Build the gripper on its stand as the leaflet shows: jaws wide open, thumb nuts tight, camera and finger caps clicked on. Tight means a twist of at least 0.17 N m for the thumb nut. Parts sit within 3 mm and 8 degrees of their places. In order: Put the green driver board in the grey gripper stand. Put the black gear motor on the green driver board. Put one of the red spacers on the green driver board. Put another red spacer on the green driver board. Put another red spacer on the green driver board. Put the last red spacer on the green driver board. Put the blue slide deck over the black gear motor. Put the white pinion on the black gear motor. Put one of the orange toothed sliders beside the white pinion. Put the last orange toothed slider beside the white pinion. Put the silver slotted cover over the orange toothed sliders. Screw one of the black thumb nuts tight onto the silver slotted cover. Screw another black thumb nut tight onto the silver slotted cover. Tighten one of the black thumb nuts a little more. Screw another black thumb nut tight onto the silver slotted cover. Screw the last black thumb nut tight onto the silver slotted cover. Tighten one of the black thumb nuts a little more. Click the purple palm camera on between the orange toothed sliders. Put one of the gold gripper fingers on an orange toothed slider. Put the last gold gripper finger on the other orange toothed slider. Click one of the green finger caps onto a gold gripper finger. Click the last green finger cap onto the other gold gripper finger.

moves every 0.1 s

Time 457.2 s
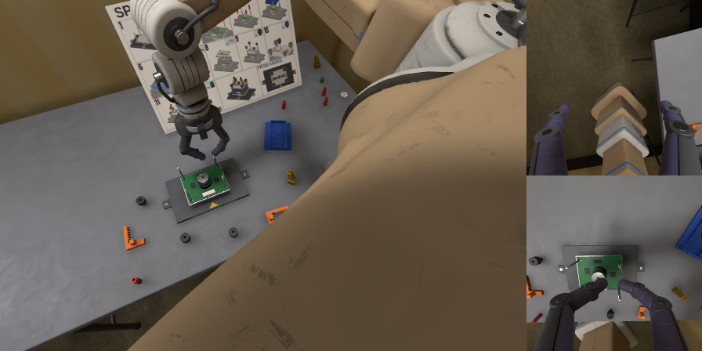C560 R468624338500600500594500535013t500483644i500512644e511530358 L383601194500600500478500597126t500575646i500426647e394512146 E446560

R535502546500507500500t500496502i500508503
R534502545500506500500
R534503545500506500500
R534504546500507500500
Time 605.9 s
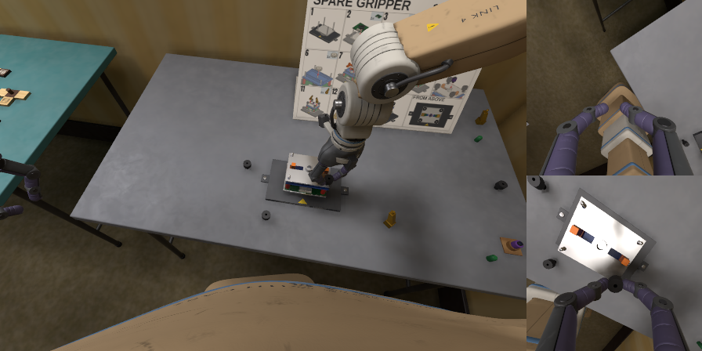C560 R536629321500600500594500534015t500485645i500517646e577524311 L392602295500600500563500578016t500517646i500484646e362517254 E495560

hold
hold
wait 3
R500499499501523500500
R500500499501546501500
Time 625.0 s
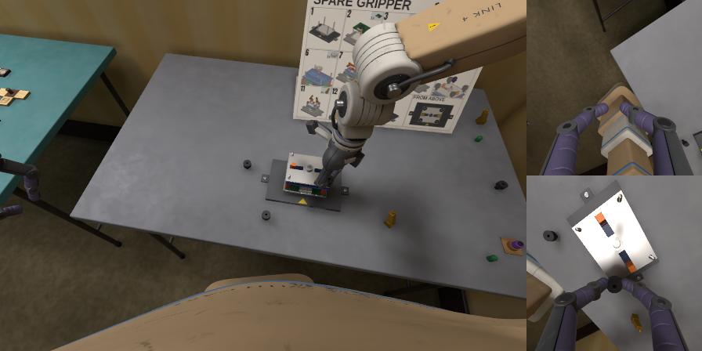C561 R536629321500600500578500562016t500484646i500516646e577523311 L392602294500600500563500578016t500517646i500484646e362517254 E495560

R501498499500558500500
R501498499500558500500
R501498499500558500500e504507501
R501498498500558500500
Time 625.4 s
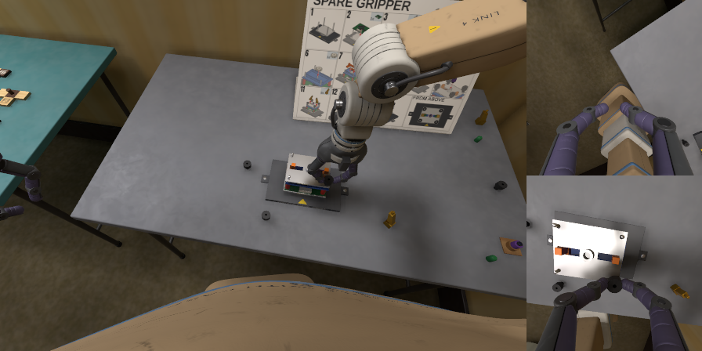C561 R536630321500600500599500485016t500484646i500516646e579528311 L392603294500600499563500578016t500517646i500484646e362518254 E495560

R501498498500558500500
R501498498500558500500
R500498498500557500500
R500498498500558500500
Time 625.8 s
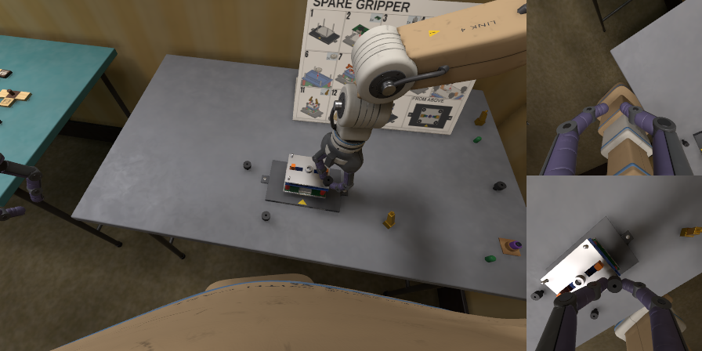C561 R537630321500600500555500416016t500484646i500516646e581532311 L392603294500600500563500578016t500517646i500484646e362517254 E495560

R500498498500558500500e502508500
R500498498500557500500
R500498498500558500500
R500498499500558500500
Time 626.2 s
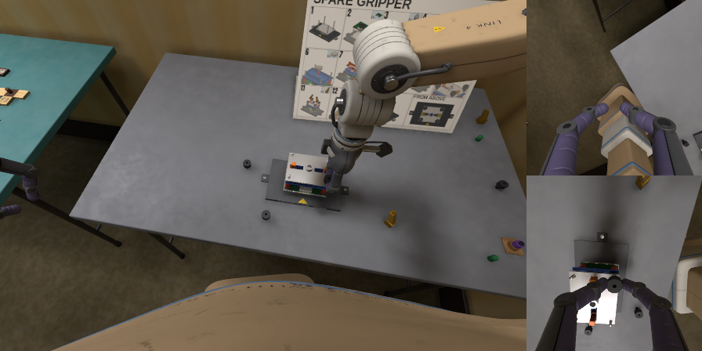C561 R537628321500600500476500403016t500484646i500516646e583534311 L392601294500600500563500578016t500517646i500484646e362517253 E495560

R499498499500558500500e498500500
R499498499500558500500e497495500
R499498499500558500500
R500498499501557501500e501500500
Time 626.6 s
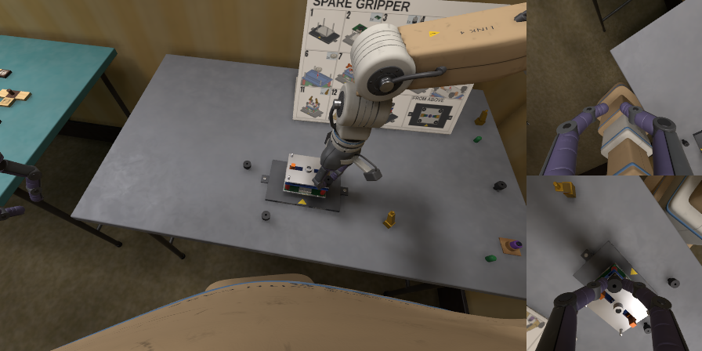C560 R537630321501600500412500452016t500484646i500516646e583536311 L392603294500600499563500578016t500517646i500484646e362517254 E495560

R500498499501557501500
R500498499500557500500e499499500
R500498500500559500500e496496501
R500498500500558500500
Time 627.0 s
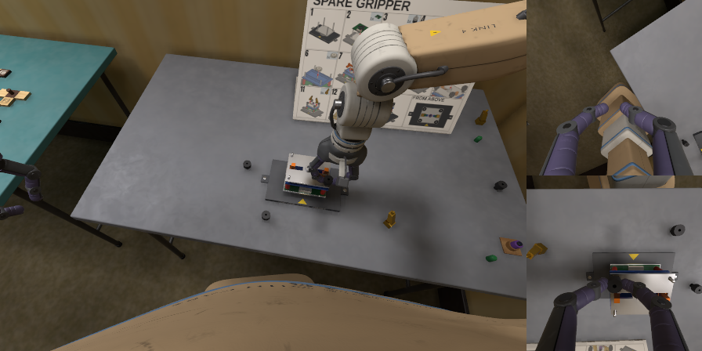C560 R537629321501600500405501531016t500484646i500516646e583535311 L392602295500600500563500578016t500517646i500484646e362517254 E495560

R500498500500558500500e500504500
R500498500500559501500t500514495i500481492e499499501
R500498500501557500500t500505499i500493498
R501498500501554500500t500499500i500501500
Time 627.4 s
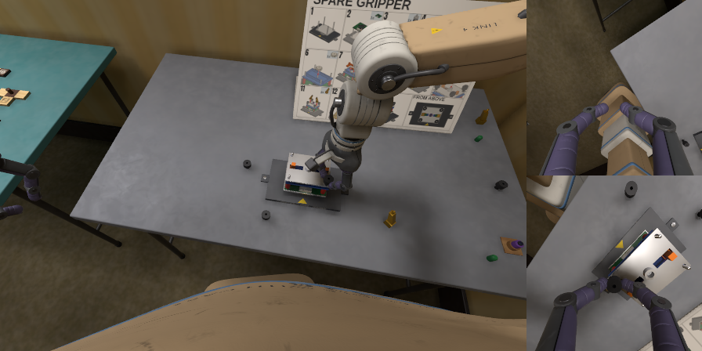C560 R536629321500600500459500591017t500483647i500517647e583535311 L392602295500600500563500578016t500517646i500484646e362517254 E495560

R501498499500534500500t500497499i500503500
R501498499500509500500t500496499i500505500
R501499499500478500500
R501499499500454500500e497492500
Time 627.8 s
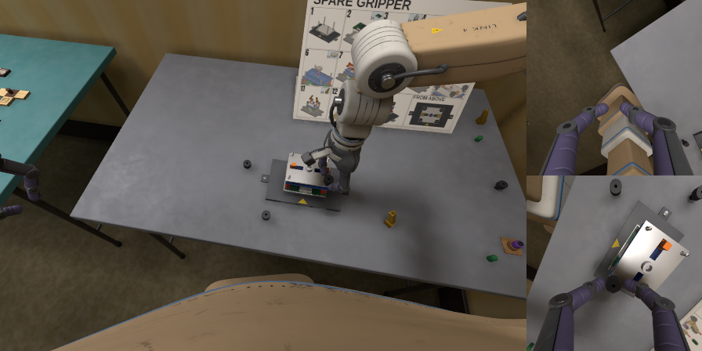C561 R536629321500600500458500591026t500479646i500521647e583537311 L392602294500600500563500578016t500517646i500484646e362517254 E495560

R501499498500441500500t500499500
R501499499500439501500e496487501
R501499499500438501500
R501498499500437500500
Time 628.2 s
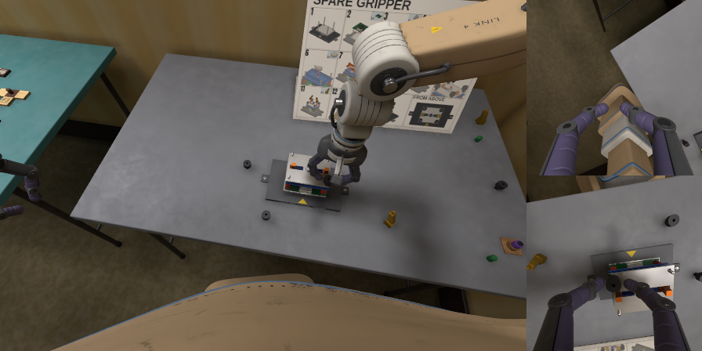C561 R536629321500600500403500525027t500478646i500522647e582532311 L392602294500600500563500578016t500517646i500484646e362517254 E495560

R501498499500439500500
R502499499500439500500
R501499499500438500500e493491500
R501499499500438500500
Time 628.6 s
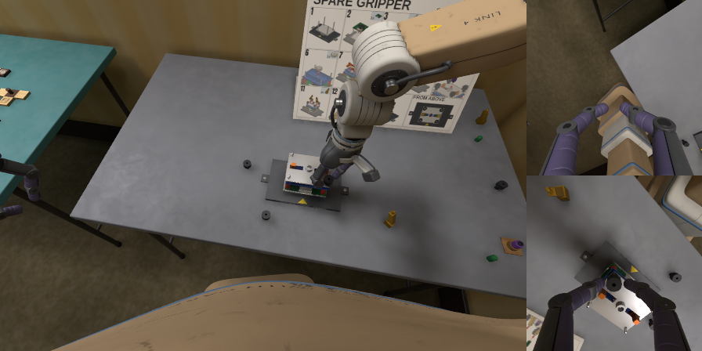C560 R536628321500600500419500442027t500478646i500522647e580528311 L392602294500600500563500578016t500517646i500484646e362517254 E495560

R501499499500439500500e492489500
R501498499500438500500
R501499499500438500500
R501499499500438500500e497497500
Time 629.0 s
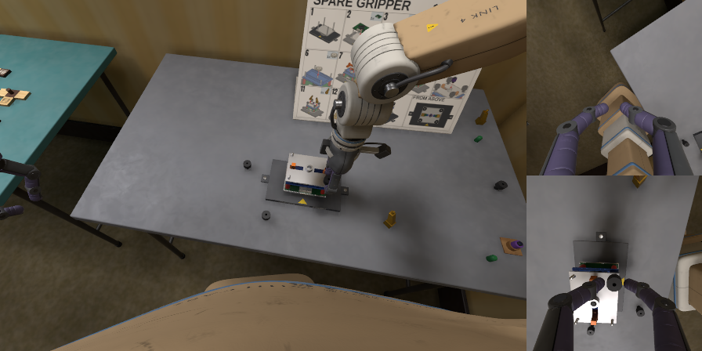C560 R536629321500600500494500400027t500478646i500522647e577524311 L392602294500600500563500578016t500517646i500484646e363517254 E495560

R501499499500439500500
R501499499500439500500e500500500
R501498499500439500500
R501499498500439500500e500501500
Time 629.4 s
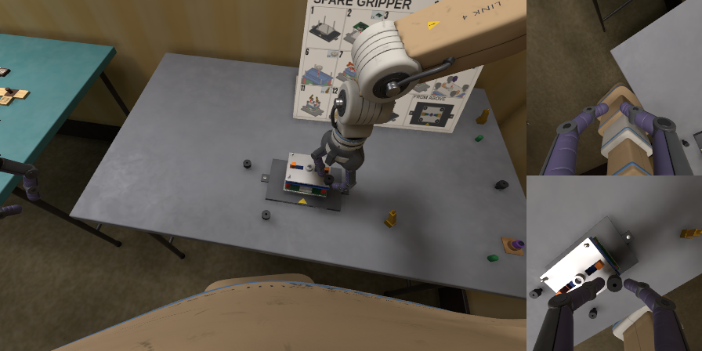C561 R536628321500600500573500432027t500478646i500522647e577523311 L392601294500600500563500578016t500517646i500484646e362517254 E495560

R501499499500439501500
R502499499500438500500t500504500i500495500e501502501
R501498499500438500500e502503501
R501499499500443500500t500504500i500495500
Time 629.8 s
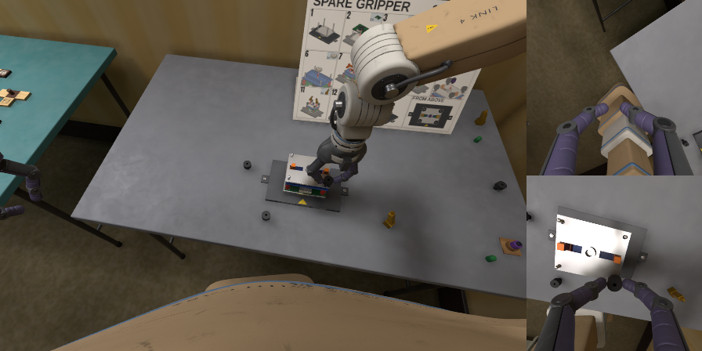C560 R536629321500600500599500512021t500482646i500519647e577524311 L392603295500600499563500578016t500517646i500484646e362517254 E495560

R501500499500463500500t500504500i500499500
Rt500500501i500499499
Rt500506498i500489496
Rt500512495i500479492
Rt500517492i500473488
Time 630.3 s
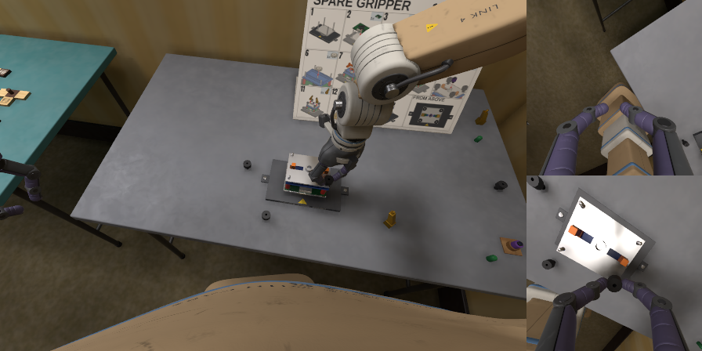C561 R537629321500600500594500534017t500483646i500516646e577523311 L392602294500600500563500578016t500517646i500484646e362517254 E495560

Ri500475488
R501499499500504501500t500517492i500475488
R501498499500524501500
R501498499500547500500t500516493
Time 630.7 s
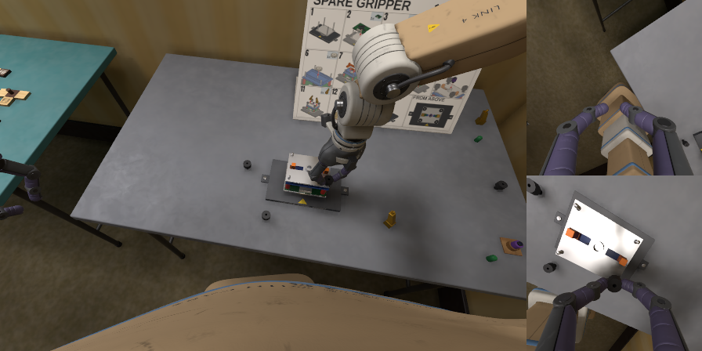C560 R537629321500600500598500521016t500484645i500516646e578524311 L392602294500600500563500578016t500517646i500484646e362517254 E495560

R501499499500559500500
R500498499500562500500
R500498499500562500500
R501498499500561500500
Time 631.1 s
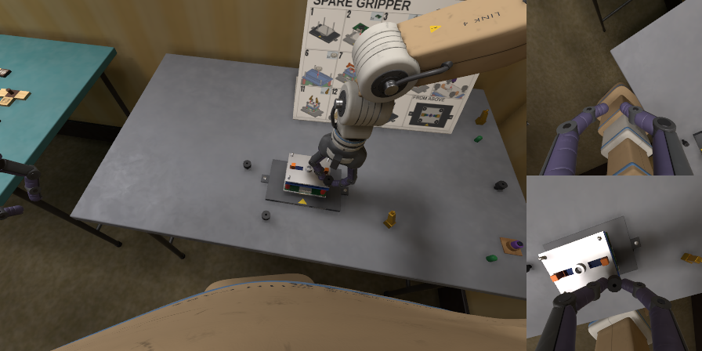C561 R536629321500600500580500440016t500484645i500516646e580529311 L392602294500600500563500578016t500517646i500484646e362517254 E495560

R500498499501562500500
R500498499501561500500
R500498499500562500500
R500498499500562500500e501508500
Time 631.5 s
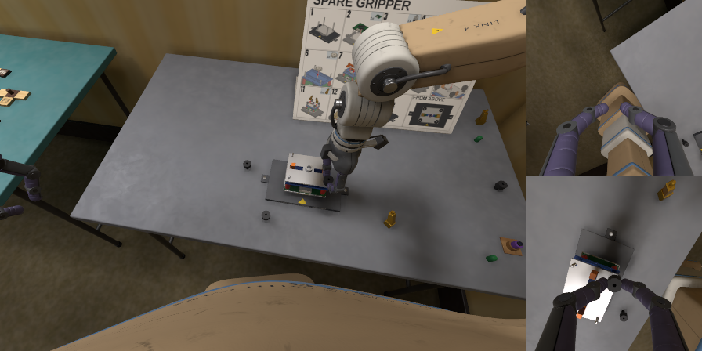C561 R537629321500600500504500400016t500484646i500516646e582534311 L392602294500600500563500578016t500517646i500484646e362517254 E495560

R500498499500562500500
R500498499500561500500e500504500
R500498499500561500500e498498500
R500498499500562500500
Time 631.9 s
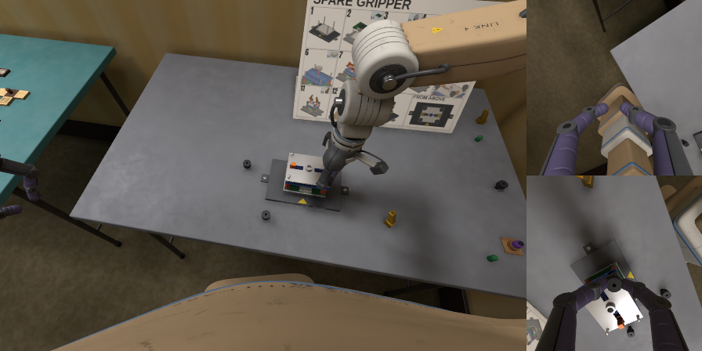C561 R536629321500600500425500433016t500484646i500516646e583535311 L392602294500600500563500578016t500517646i500484646e362517254 E495560

R500498499501562500500e499499500
R501498499501561500500e500499500
R500498499500561500500
R501498499500561501500e499498501
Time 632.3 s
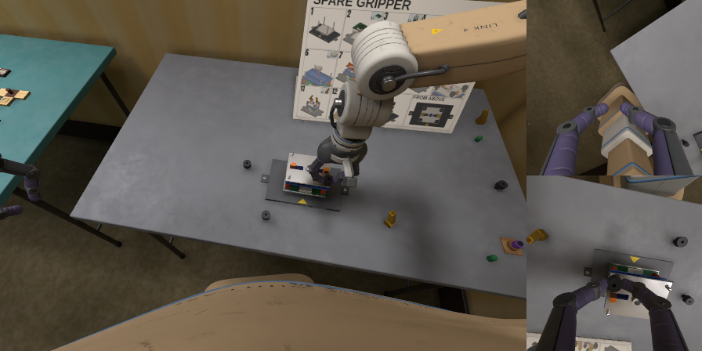C561 R537629321501600500401501516016t500484646i500516646e583536311 L392602294500600500563500578016t500517646i500484646e362517254 E495560

R501498499500562501500
R501498499500557500500
R501498499500538500500
hold
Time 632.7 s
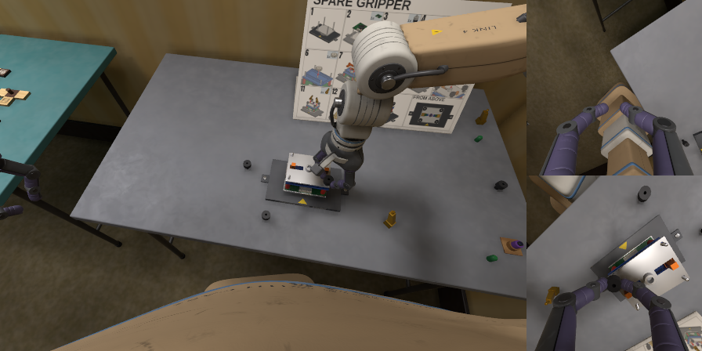C561 R536629321500600500439500579015t500484646i500515646e583537311 L392602294500600500563500578016t500517646i500484646e362517254 E495560

hold
R501498499500500500500
Rt500513495i500481493
Rt500505498i500493498
Rt500499500i500501500
Rt500497500i500503500
Rt500496500i500504500
hold
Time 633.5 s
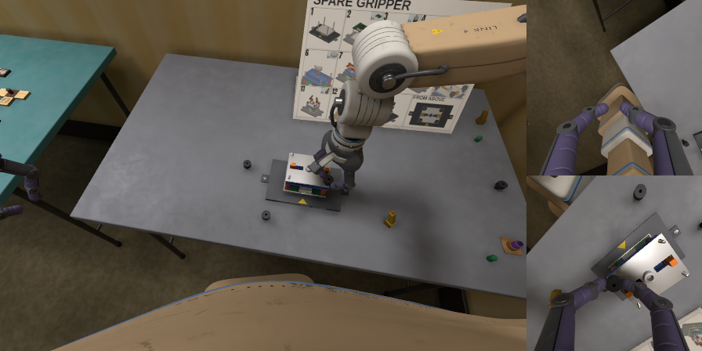C560 R537629321500600500441500580022t500480646i500519647e583537311 L392602294500600500563500578016t500517646i500484646e362517254 E495560

Ri500503500
Rt500499500
Rt500499500
Ri500501500
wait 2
R500488499500495500500t500496500i500504500e498486500
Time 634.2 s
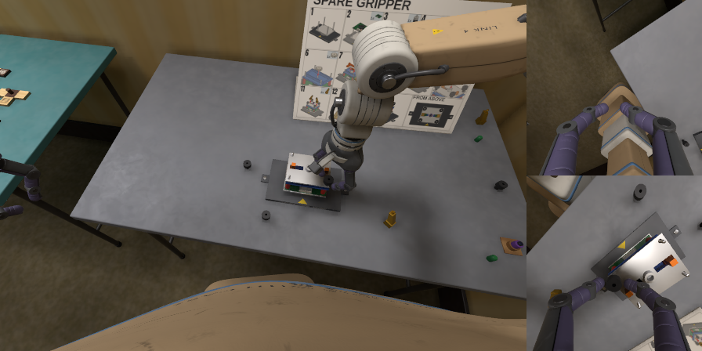C560 R537628321500600500440500580028t500477646i500522647e583537311 L392602294500600500563500578016t500517646i500484646e362517254 E495560

R500479498500489500500e497474501
R498481494500478500500e496478500
R494489490500468500500e494486501
R493498488500464500500
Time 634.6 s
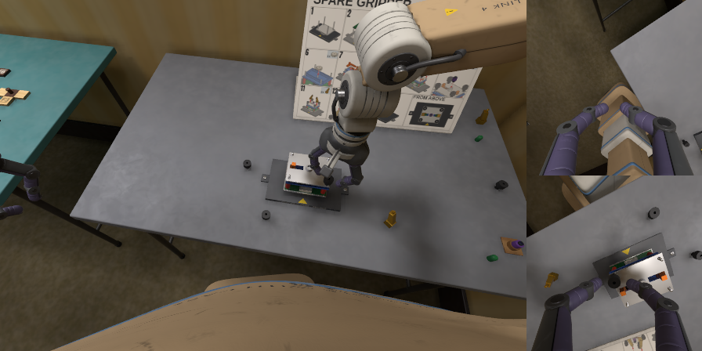C560 R535622319500600500416500555035t500474646i500526647e582529311 L392602294500600500563500578016t500517646i500484646e362517254 E495560

R492501488500463500500
R492505486500462500500
R492505487500463500500
R492505487500462500500
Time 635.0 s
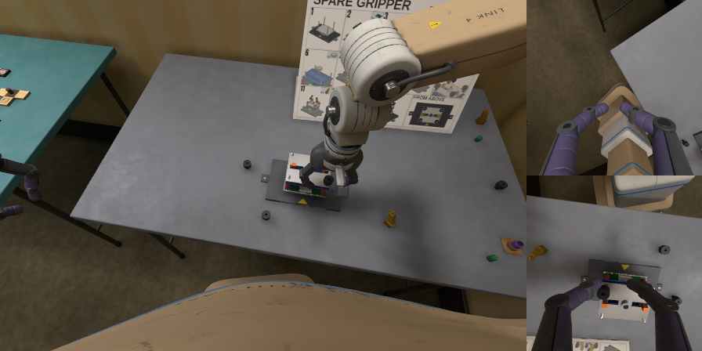C560 R531624314500600500400500504036t500474646i500526647e578529312 L392602295500600500563500578016t500517646i500484646e363517254 E495560

R491505487500463500500
R491505487500463500500
R491505488499463500500
R491506489500462500500
